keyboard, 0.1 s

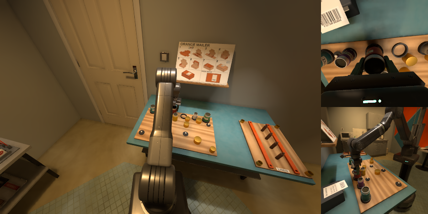R 120 704 797, 0 100 0, 97 0 -24, 57. Base. Camera 1540, 0 65 76, 100 0 0

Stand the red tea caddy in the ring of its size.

> f3 w1 x10
